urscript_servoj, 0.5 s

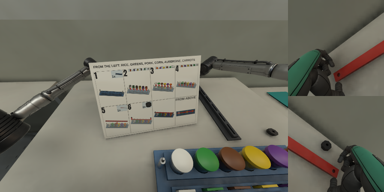R joints 112 47 -121 75 84 -38 34, 675 -305 13, -1 0 -100, 100 2 0, 26, tips 16 19 107, 16 76 108, 6 44 74, -10 40 66, -21 39 60. L joints 72 37 -60 81 43 -70 40, 668 188 14, 0 0 -100, -100 -2 0, 27, tips 16 -18 107, 16 -75 107, 6 -44 74, -10 -40 66, -21 -39 60. Torso joints 210. Base. Head -2 34. Camera 160 -3 412, 72 -3 -70, -4 -100 1
servoj([1.9540, 0.8268, -2.1139, 1.3092, 1.4614, -0.6717, 0.6001]) # right
rq_move(186) # right
set_thumb([0.016, 0.019, 0.107]) # right
set_index([0.016, 0.076, 0.108]) # right
set_middle([0.006, 0.044, 0.074]) # right
set_ring([-0.010, 0.040, 0.066]) # right
set_little([-0.021, 0.039, 0.060]) # right
servoj([1.2578, 0.6374, -1.0444, 1.4135, 0.7503, -1.2140, 0.7023]) # left
rq_move(184) # left
set_thumb([0.016, -0.018, 0.107]) # left
set_index([0.016, -0.075, 0.107]) # left
set_middle([0.006, -0.044, 0.074]) # left
set_ring([-0.010, -0.040, 0.066]) # left
set_little([-0.021, -0.039, 0.060]) # left
set_torso([0.210])
set_base([0.000, 0.000, 0.0000])
set_head([-0.0402, 0.6019])

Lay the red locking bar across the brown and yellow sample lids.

servoj([1.9205, 0.8201, -2.1159, 1.2978, 1.4380, -0.6419, 0.6177]) # right
rq_move(220) # right
set_thumb([0.017, 0.029, 0.107]) # right
set_index([0.018, 0.065, 0.108]) # right
servoj([1.2320, 0.6319, -1.0509, 1.3988, 0.7316, -1.1818, 0.7071]) # left
rq_move(235) # left
set_thumb([0.017, -0.030, 0.106]) # left
set_index([0.018, -0.060, 0.108]) # left
set_middle([0.006, -0.044, 0.075]) # left
set_ring([-0.010, -0.040, 0.067]) # left
set_little([-0.020, -0.039, 0.060]) # left
set_base([0.000, 0.000, -0.0002])
set_head([-0.0375, 0.5997])
